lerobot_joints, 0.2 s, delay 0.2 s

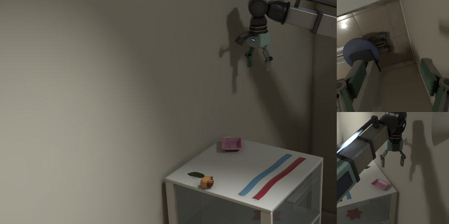R joints 58 108 84 84 0 -108 -43, 362 -509 1142, -1 0 -100, -26 -96 0, 79. Torso joints 687. Camera 2010 374 1708, -73 -59 -36, -60 79 -7
{"j1.pos": 58.3, "j2.pos": 107.8, "j3.pos": 84.4, "j4.pos": 84.4, "j5.pos": -0.4, "j6.pos": -108.2, "j7.pos": -43.1, "grip.pos": 82, "t1.pos": 686.9}

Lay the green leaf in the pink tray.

{"j1.pos": 50.4, "j2.pos": 102.0, "j3.pos": 109.6, "j4.pos": 109.7, "j5.pos": 0.2, "j6.pos": -101.9, "j7.pos": -21.7, "grip.pos": 73, "t1.pos": 686.9}
